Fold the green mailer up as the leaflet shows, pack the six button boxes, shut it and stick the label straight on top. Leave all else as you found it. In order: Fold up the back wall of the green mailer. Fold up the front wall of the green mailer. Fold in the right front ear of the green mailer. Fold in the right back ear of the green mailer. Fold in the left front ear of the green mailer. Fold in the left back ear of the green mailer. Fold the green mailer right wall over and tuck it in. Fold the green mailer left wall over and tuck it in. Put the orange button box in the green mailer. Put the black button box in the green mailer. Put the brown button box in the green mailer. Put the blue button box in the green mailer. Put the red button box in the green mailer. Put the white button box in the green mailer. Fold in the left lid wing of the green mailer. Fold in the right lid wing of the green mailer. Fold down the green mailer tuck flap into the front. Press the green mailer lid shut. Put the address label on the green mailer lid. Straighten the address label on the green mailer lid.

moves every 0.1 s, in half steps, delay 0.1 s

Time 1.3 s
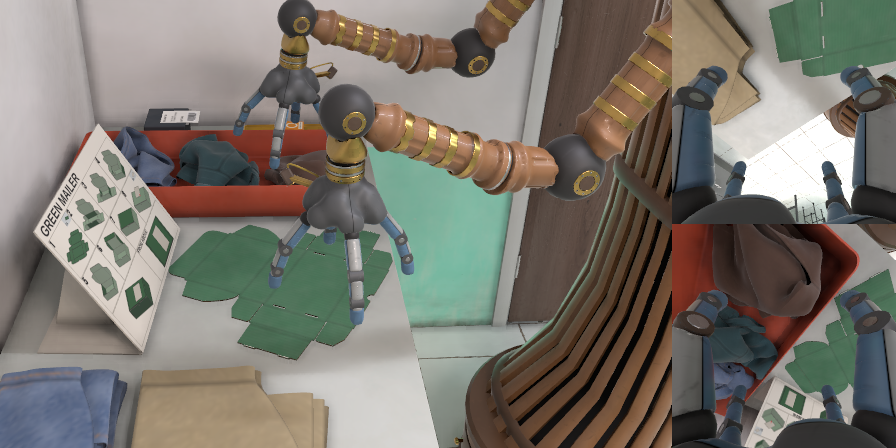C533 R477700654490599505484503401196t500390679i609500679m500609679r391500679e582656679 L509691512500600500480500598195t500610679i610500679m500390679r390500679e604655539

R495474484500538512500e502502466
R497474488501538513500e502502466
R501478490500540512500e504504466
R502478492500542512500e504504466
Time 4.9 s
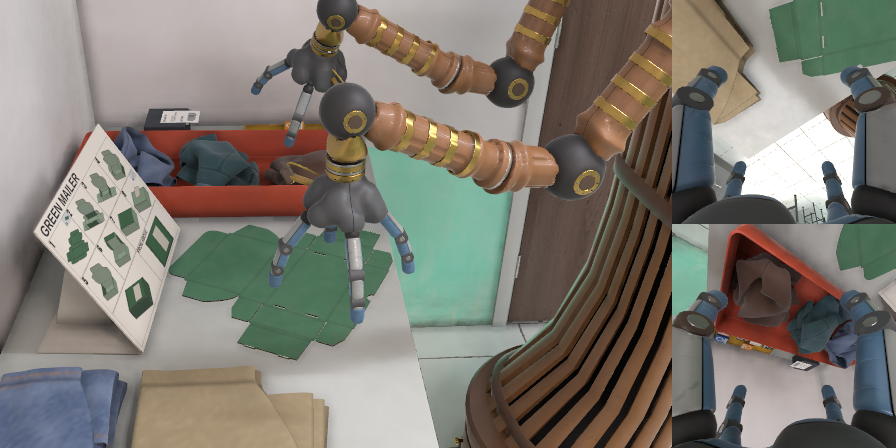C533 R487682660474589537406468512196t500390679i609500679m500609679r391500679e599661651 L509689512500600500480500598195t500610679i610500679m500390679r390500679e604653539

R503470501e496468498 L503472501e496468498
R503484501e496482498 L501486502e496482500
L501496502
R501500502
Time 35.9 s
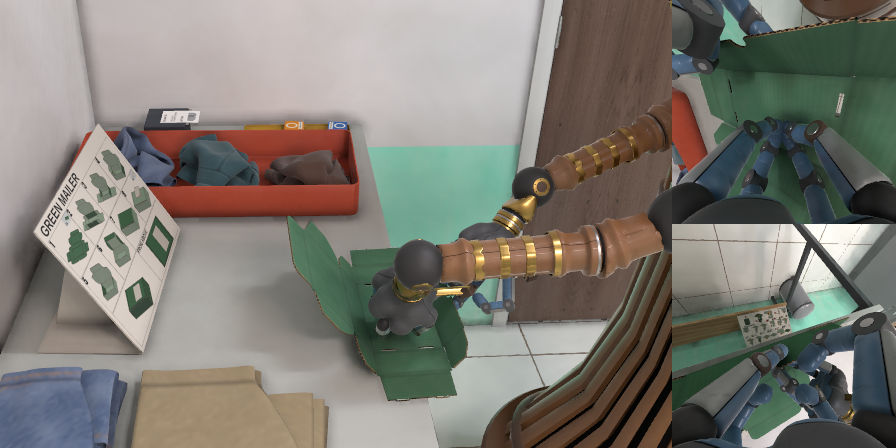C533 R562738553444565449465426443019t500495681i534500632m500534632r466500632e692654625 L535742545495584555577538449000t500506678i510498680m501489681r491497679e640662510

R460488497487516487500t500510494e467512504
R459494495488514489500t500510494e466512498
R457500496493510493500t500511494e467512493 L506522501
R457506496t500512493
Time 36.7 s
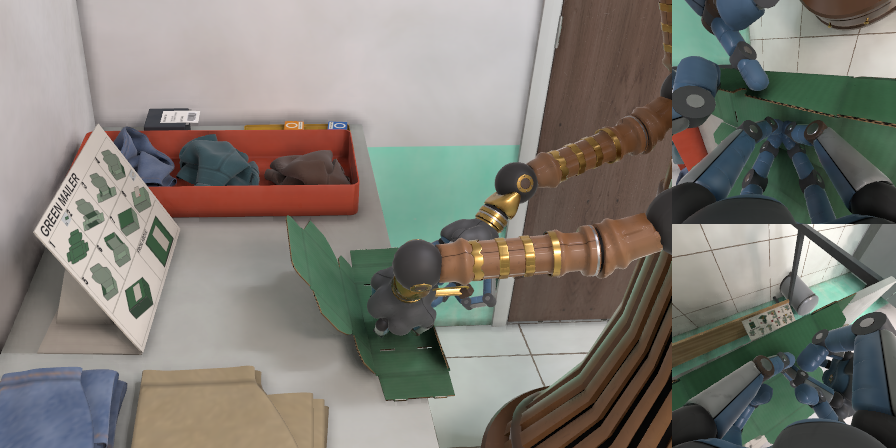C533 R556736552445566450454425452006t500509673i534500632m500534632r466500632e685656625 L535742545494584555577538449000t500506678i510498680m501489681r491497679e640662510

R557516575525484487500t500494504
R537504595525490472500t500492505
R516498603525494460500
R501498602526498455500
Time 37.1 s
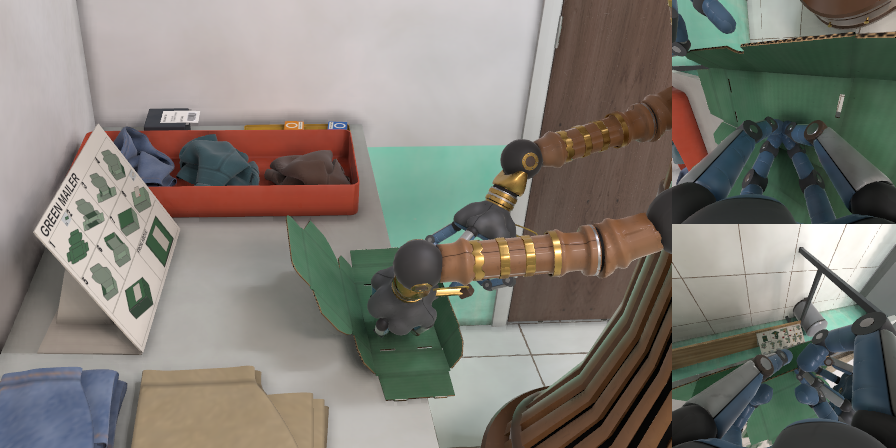C533 R568738571460581458451442435012t500502677i534500632m500534632r466500632e692653630 L535742545494584555577538449000t500506678i510498680m501489681r491497679e640662510

R485502595529498453500
R475506587529496453500
R470510569525494458500
R471512547520492468500
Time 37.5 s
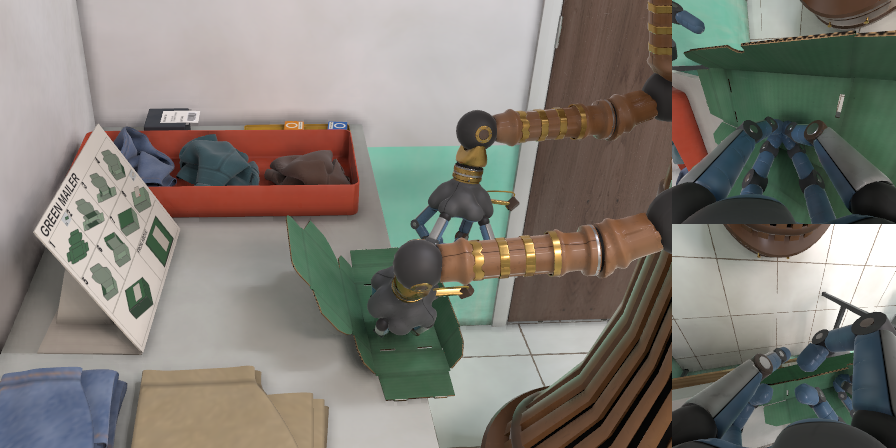C533 R565739591490596475438474426014t500500679i534500632m500534632r466500632e676659629 L535742545494584555577538449000t500506678i510498680m501489681r491497679e640662510

R480510527513494480500
hold
hold
hold
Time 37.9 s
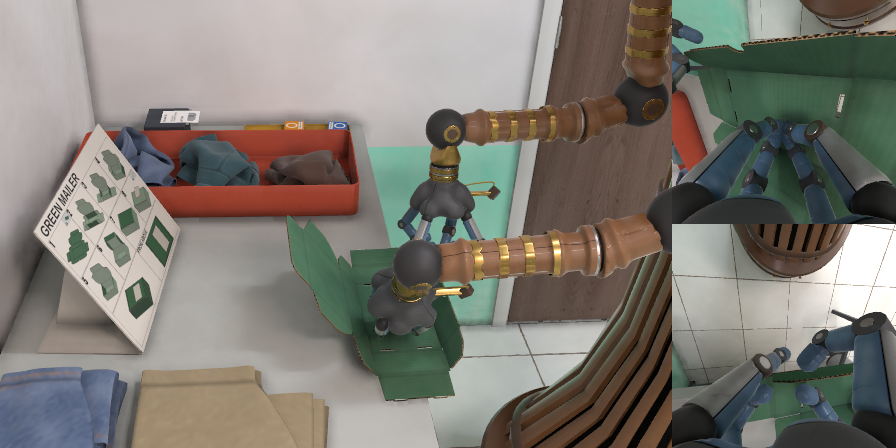C533 R562741596502598482438487422014t500500679i534500632m500534632r466500632e662662629 L535742545494584555577538449000t500506678i510498680m501489681r491497679e640662510

hold
hold
hold
R503500501
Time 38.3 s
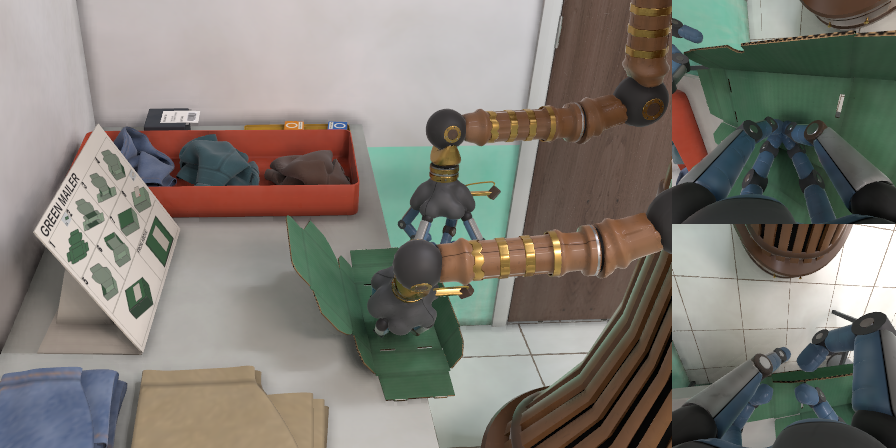C533 R562741596502598482438487422014t500500679i534500632m500534632r466500632e662662629 L535742545494584555577538449000t500506678i510498680m501489681r491497679e640662510

hold
hold
R498498501
R483488499
R467480497
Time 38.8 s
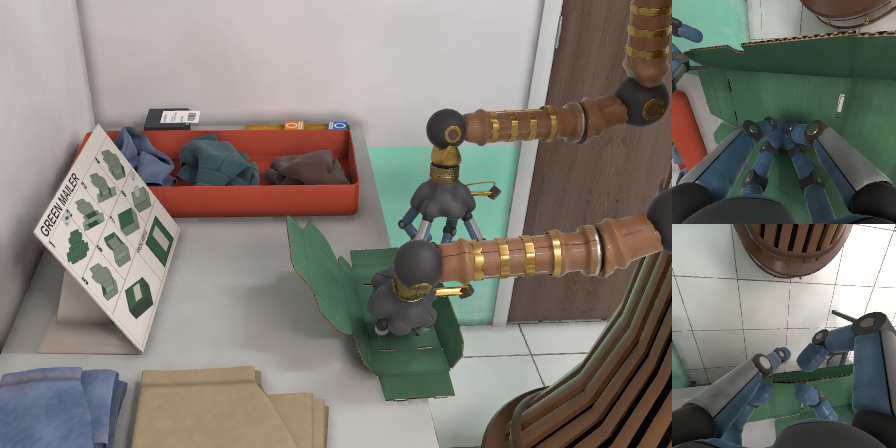C533 R562741596502598482438487422014t500500679i534500632m500534632r466500632e662662629 L535742545494584555577538449000t500506678i510498680m501489681r491497679e640662510

R461476494
R461474494
R465476489
R468478483
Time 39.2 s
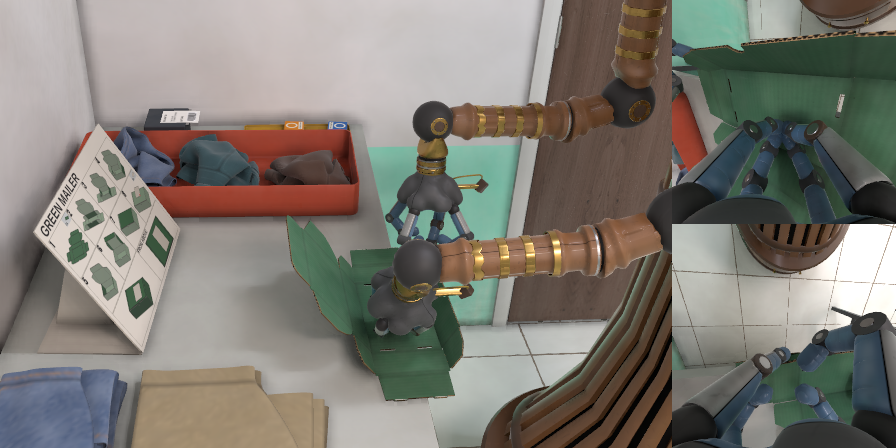C533 R555736595502598482438487422015t500500679i534500632m500534632r466500632e654663628 L535742545494584555577538449000t500506678i510498680m501489681r491497679e640662510

R474480474
R479482468
R486486464t500502499
R493492459
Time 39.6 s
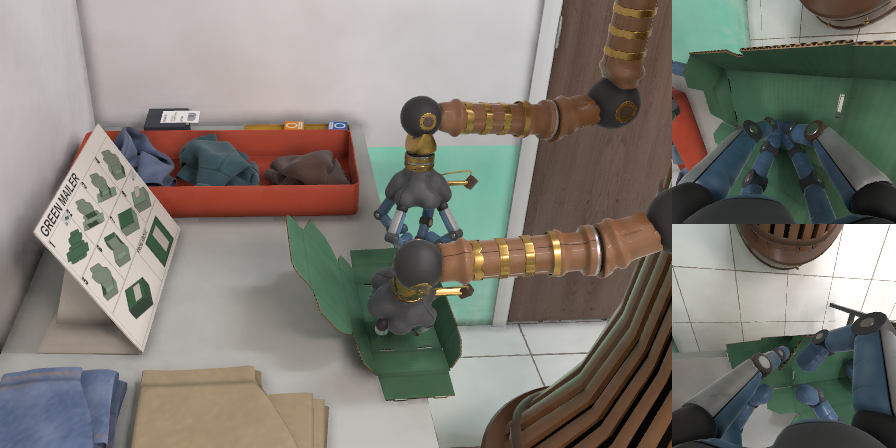C533 R548732590502598483438488422016t500498680i534500632m500534632r466500632e647663627 L535742545494584554577538449000t500506678i510498680m501489681r491497679e640662510

R502498458t500503498
R507500460
R514504463
R520508468t500502499
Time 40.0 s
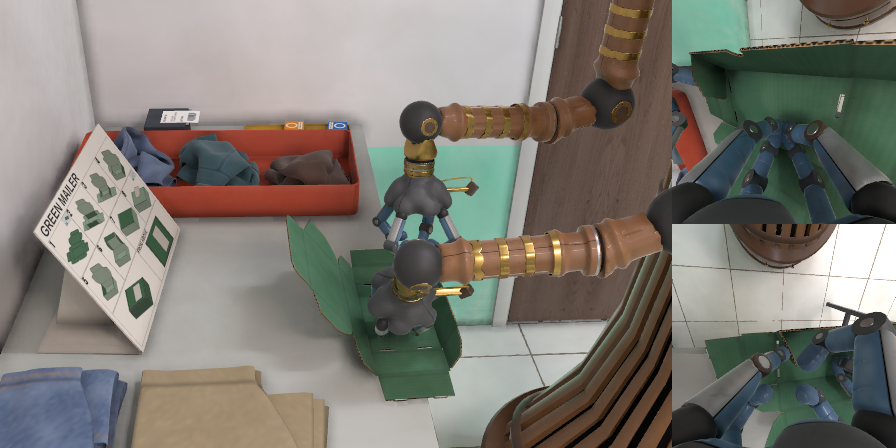C533 R548731581502598483438488422015t500500678i534500632m500534632r466500632e644663627 L535742545494584555577538449000t500506678i510498680m501489681r491497679e640662510

R526512474t500501500
R524512482
R499500506t500499500
R475486528t500499500
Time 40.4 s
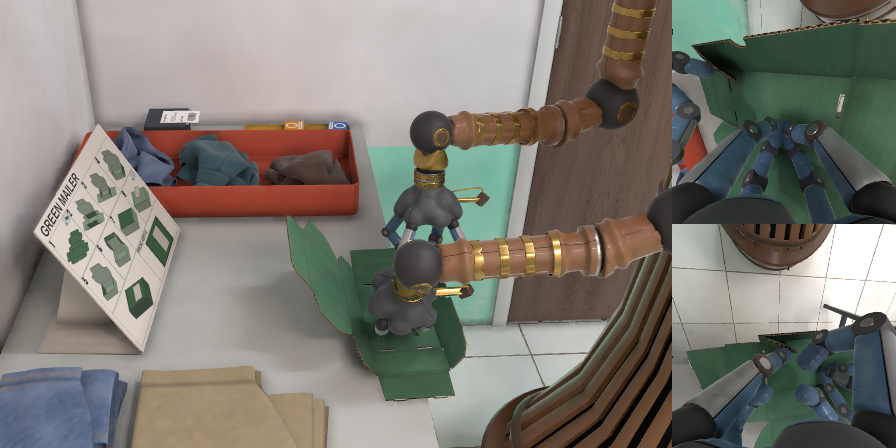C533 R552733575502598483438488422013t500502678i534500632m500534632r466500632e647663627 L535742545494584555577538449000t500506678i510498680m501489681r491497679e640662510

R474480545t500498501
R481484555498498501500
R479488571491482504500
R472494579480464506500
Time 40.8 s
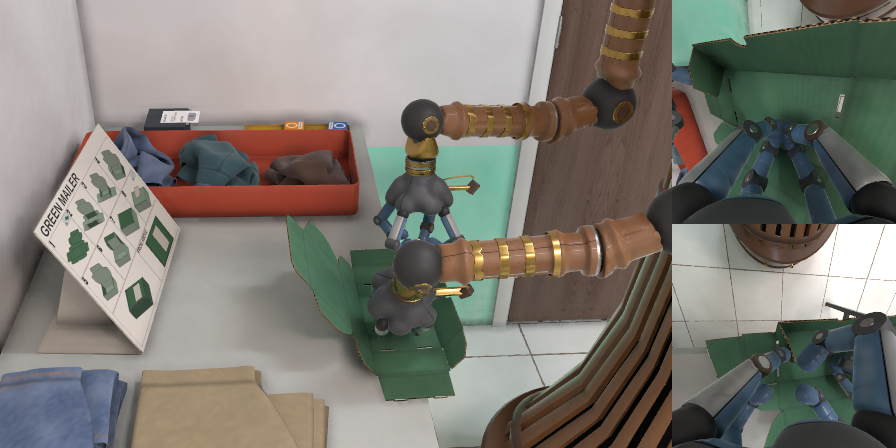C533 R547730584502598482439487422014t500500678i534500632m500534632r466500632e646663627 L535742545494584555577538449000t500506678i510498680m501489681r491497679e640662510

R454502570477456508500
R436508555477454512500
R424512541478452514500
R422516531479452516500
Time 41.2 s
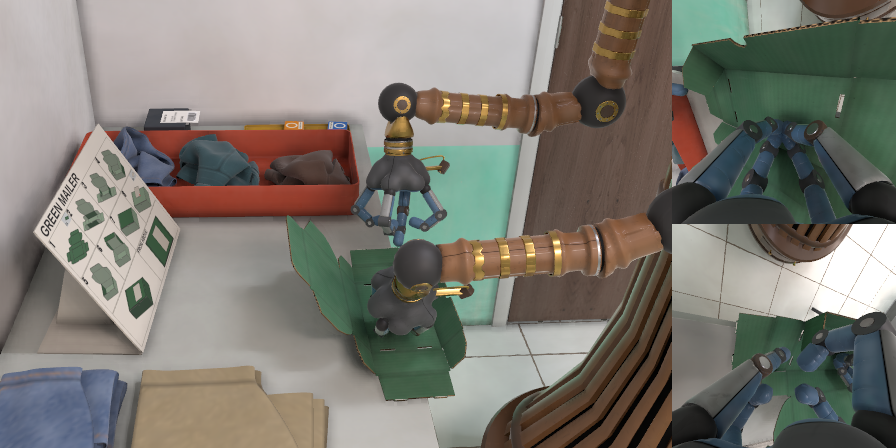C533 R539729597504595468463472411015t500500679i534500632m500534632r466500632e638663628 L535742545494584554577538449000t500506678i510498680m501489681r491497679e640662510

R420520523480454520500
R417522515481456522500
R415526505480458525500
R420528497480460525500
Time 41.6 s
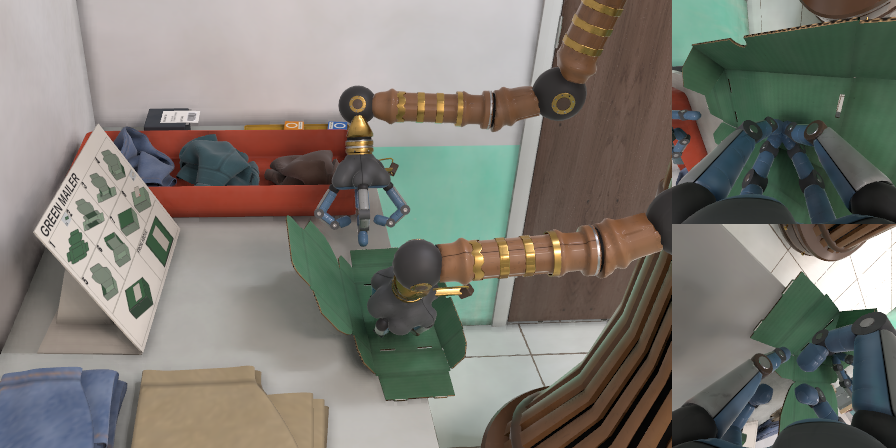C533 R519734603507588453506452412015t500500679i534500632m500534632r466500632e617659631 L535742545494584554577538449000t500506678i510498680m501489681r491497679e641662510

R441524486484470520500
R464516471485480514500
R493508448485490507500
R512498433485500503500
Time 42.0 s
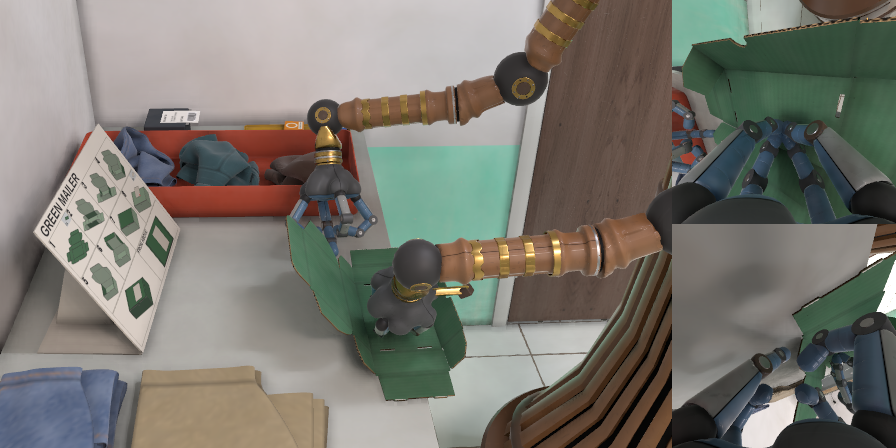C533 R505739600508581442534443425015t500500679i534500632m500534632r466500632e599653633 L535742545495584554577538449000t500506678i510498680m501489681r491497679e641662510

R521492455491514501500
R525488487497526502500
R526486500497530502500
R525486503496532500500
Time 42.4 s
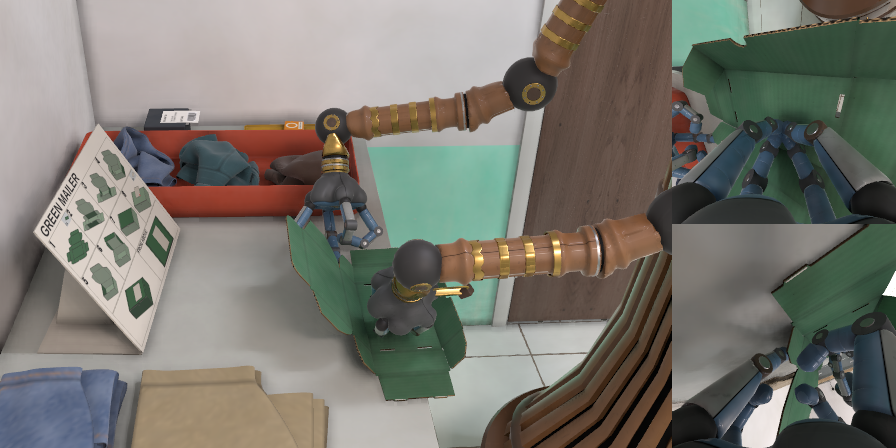C533 R508738590502577436529438427015t500500679i534500632m500534632r466500632e607656631 L535742545494584555577538449000t500506678i510498680m501489681r491497679e641662510

R524488501496530500500
R522490498493526500500
R520490494490526499500
R522488490492526498500
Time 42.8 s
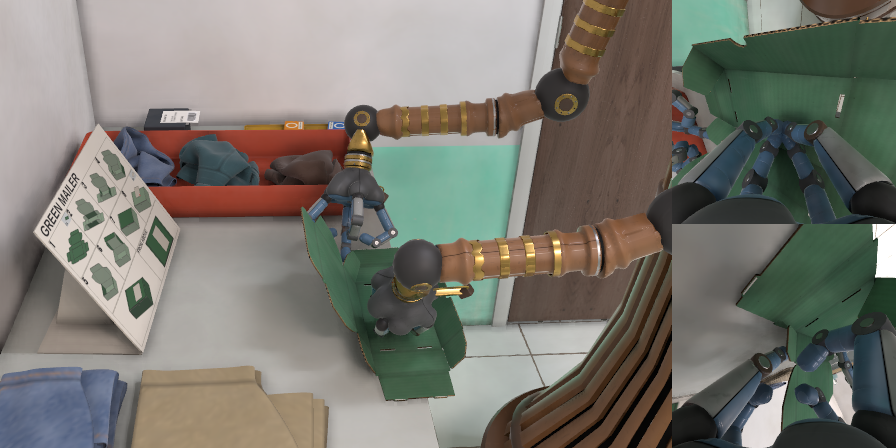C533 R512735591487574434512436424016t500499679i534500632m500534632r466500632e623661630 L535742545494584555577538449000t500506678i510498680m501489681r491497679e641662510

R527486483492528498500t500502499
R529486472493532497500
R527488464501536502500t500503499
R522490460509538506500t500503498
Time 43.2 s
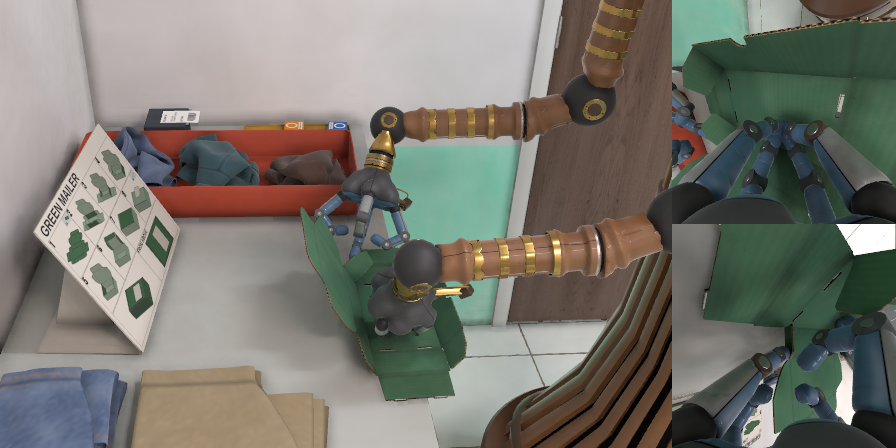C533 R517732587474571435493432427016t500499679i534500632m500534632r466500632e638663629 L535742545494584554577538449000t500506678i510498680m501489681r491497679e641662510

R516494454509532506500
R506500454505524508500t500501499
R498508456508518516500t500501499
R494514461515514524500
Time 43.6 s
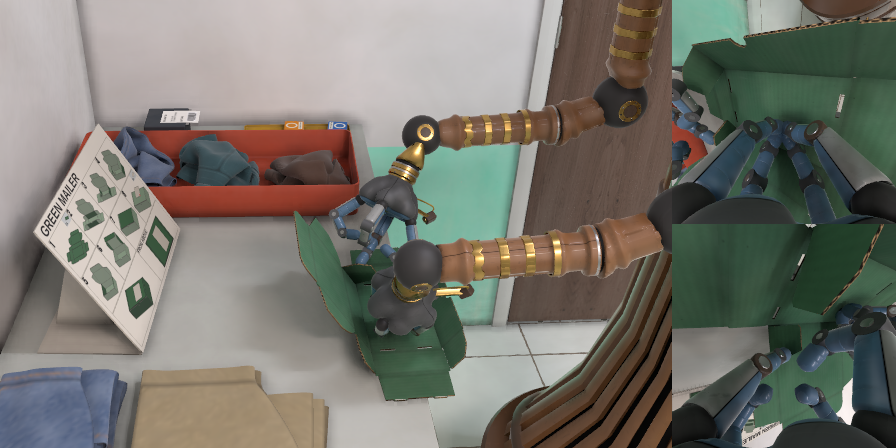C533 R520731578456573448479435427014t500501678i534500632m500534632r466500632e652663629 L535742545494584555577538449000t500506678i510498680m501489681r491497679e640662510

R490516466516510521500
R484514472511508514500
R489510483507504507500
hold
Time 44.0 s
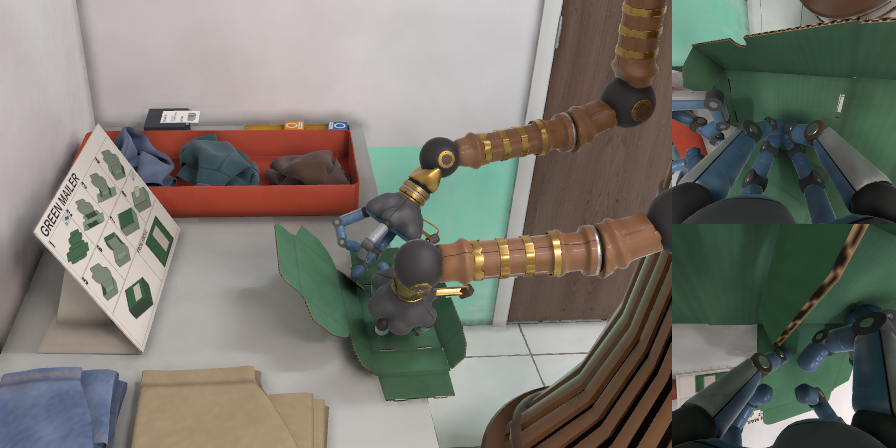C533 R518733572443571458481439423013t500502677i534500632m500534632r466500632e655663628 L535742545494584555577538449000t500506678i510498680m501489681r491497679e640662510

Rt500500501
hold
R502498503499500498500t500498501
R511490521492496491500t500498501
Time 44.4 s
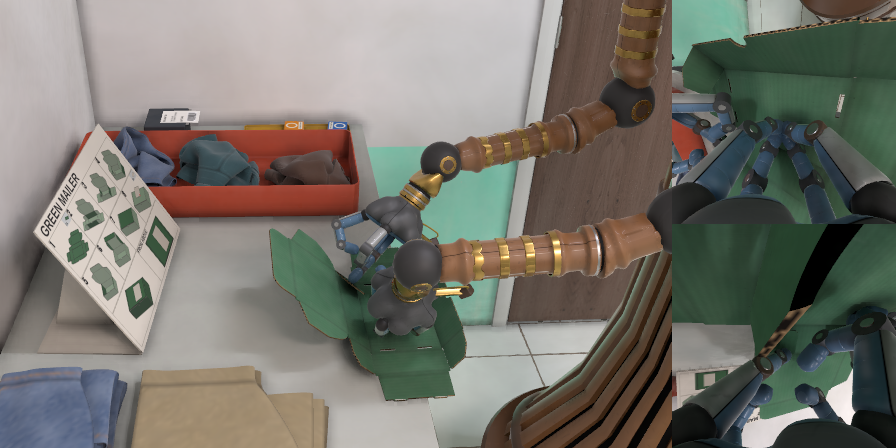C533 R517734570442571460481440422013t500502678i534500632m500534632r466500632e655663628 L535742545494584555577538449000t500506678i510498680m501489681r491497679e640662510

R517480541485490484500
R510478553483484478500t500498501
R497480562484480475500t500499500 L507516500499498498500
R490472573488488481500 L509482485503494493500
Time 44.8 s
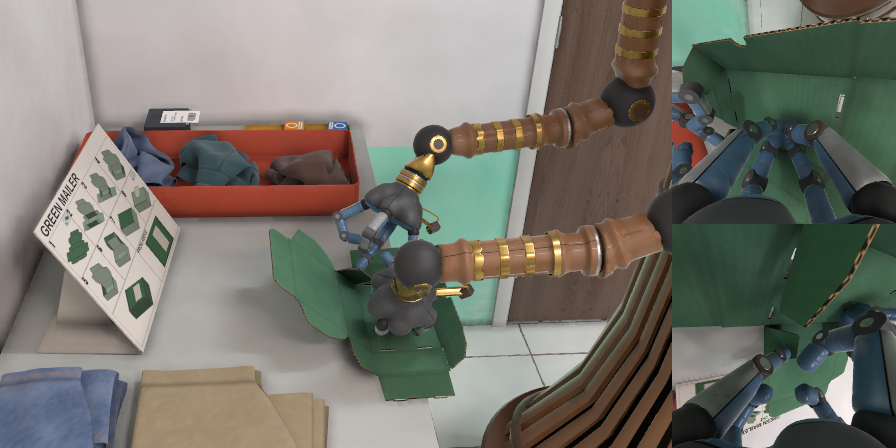C533 R520731578452573451479436426015t500500679i534500632m500534632r466500632e654663629 L535742545494584555577538449000t500506678i510498680m501489681r491497679e640662510

R496462583498498489500 L512442466506486491500
R517452582507504500500t500501500 L510418449511476488500
R537446576514510507500 L516422433517470482500
R550444567519514511500e580492491 L514434425522468479500
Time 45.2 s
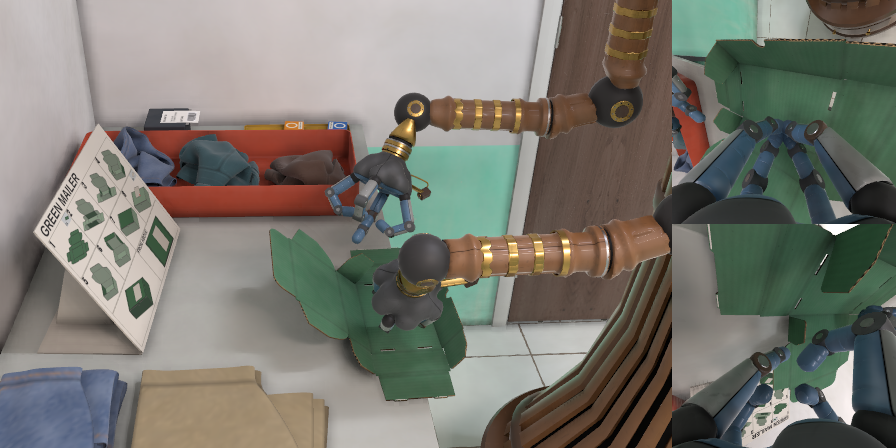C533 R518725593460574446477435427015t500499679i534500632m500534632r466500632e652663630 L535734540494582557583536457000t500507679i510498680m501489681r491498679e644663508

R557444559522518516500 L512450419521466477500
R563448550527520520500 L508464416522464474500
R569452541531520523500 L508474416520464473500
R573456532533522526500 L509484418519466471500
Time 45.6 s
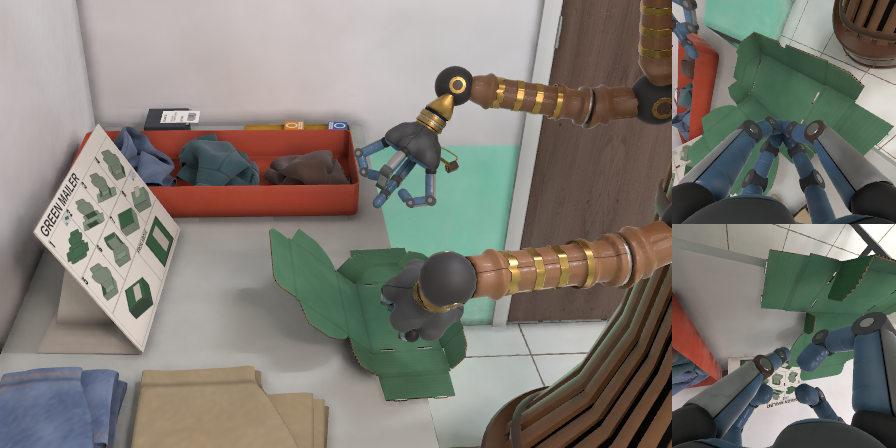C533 R531711609445577466474446420014t500500679i534500632m500534632r466500632e674660628 L539719521490573568596524489000t500507679i510498680m501489681r491498679e645663506

R571462521532520527500 L510492423518468472500
R559470510527516523500e596454479 L507498436512474478500
R541480505518512517500e566466491 L505502456509482485500
R521492503509506511500e532482498 L503504479505490492500
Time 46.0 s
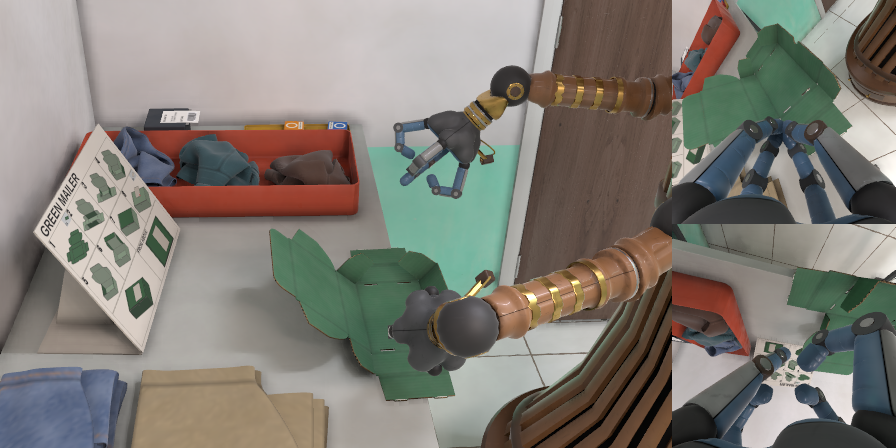C533 R545703615429570492470460413014t500500679i534500632m500534632r466500632e699650625 L540717505486565574599504515000t500507679i510498680m501489681r491498679e640662504

Re511494498
R503500501
hold
L503498501
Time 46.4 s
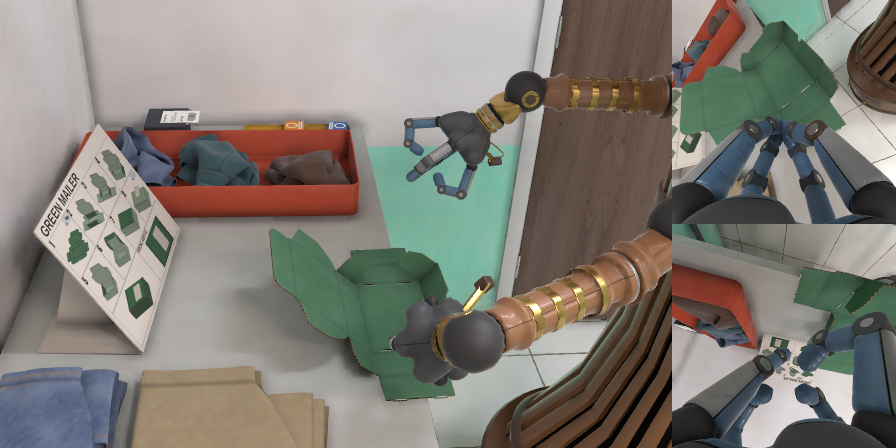C533 R547701616426567497470463412014t500500679i534500632m500534632r466500632e703648624 L540717502485564575598500519000t500507679i510498680m501489681r491498679e639662504

hold
R504500502
R504500502
hold
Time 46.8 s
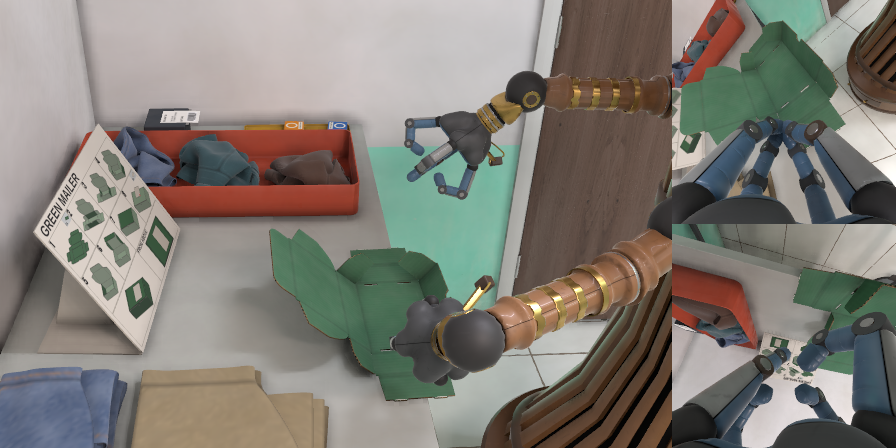C533 R547701616426567497470462412014t500500679i534500632m500534632r466500632e704647624 L540717502485564575598500519000t500507679i510498680m501489681r491498679e639662504

hold
L503498501t500509500m499496500
Lm499493501
Lt500513503
Lt500526509m500483506
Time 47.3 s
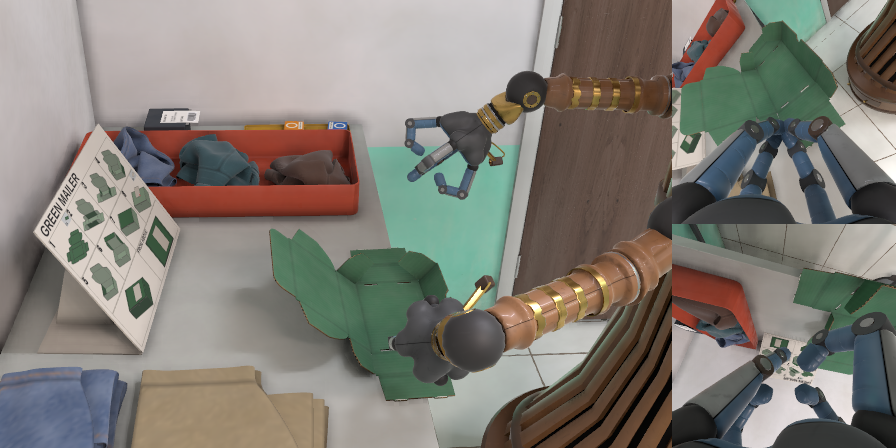C533 R547701616426567497470462412014t500500679i534500632m500534632r466500632e704647624 L540717502485564575598500519005t500511679i508500679m501487681r493499679e639662504

Lt500526508m500483506
Lt500527507m500483506
Lt500528504m500483504
Lt500528502m500484503
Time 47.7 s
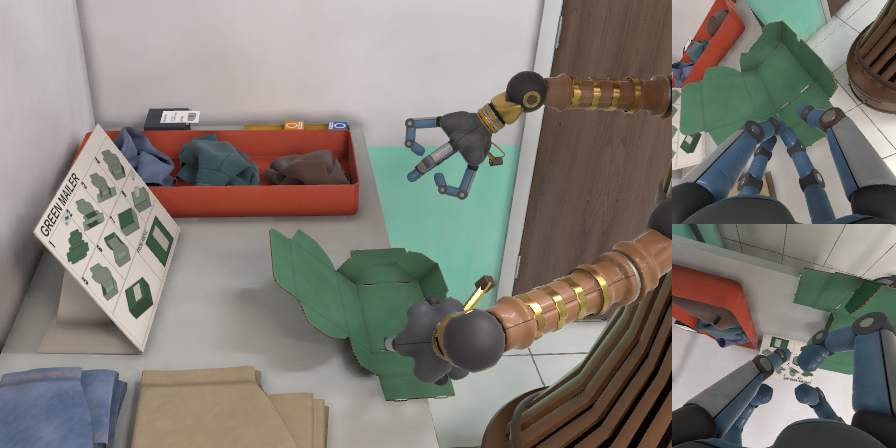C533 R547701616426567497470462412014t500500679i534500632m500534632r466500632e704647624 L540717502485564575598500519055t500542688i507500678m500467688r494500678e639662504

Lt500528500m500486502
Lt500528497m500488501
Lt500528495m500488500
Lt500528493m500488500
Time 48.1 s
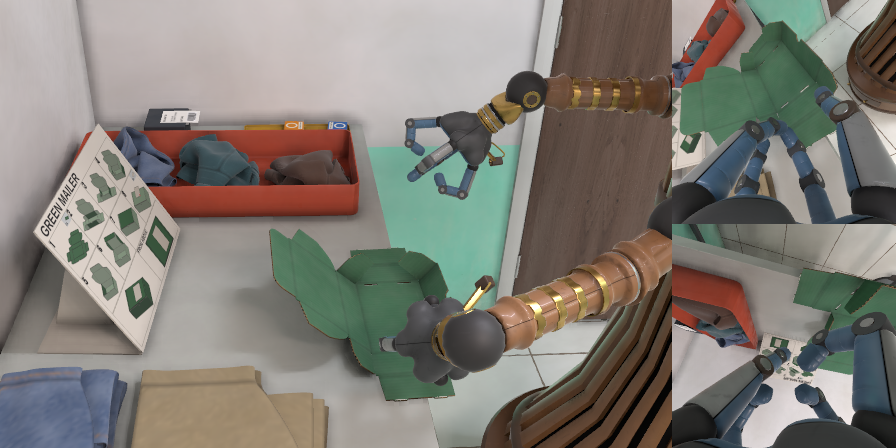C533 R547701616426567497470462412014t500500679i534500632m500534632r466500632e704647624 L540717502485564575598500519101t500573690i507500678m500452691r494500678e639662504

Lt500526492m500488500
Lt500524491m500487500
L502498503t500520491m500487499
Lt500513492m500489499
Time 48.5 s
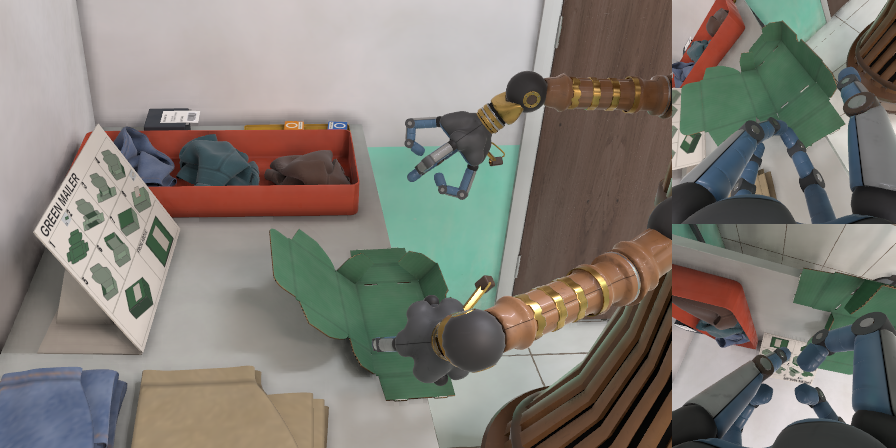C533 R547701616426567497470462412014t500500679i534500632m500534632r466500632e704647624 L540717502485564575598500519150t500608682i507500678m500438691r494500678e639662504

Lt500507495m500489498
L501500502t500508494m500488498
Lt500517488m500488498
Lt500519486m500487497
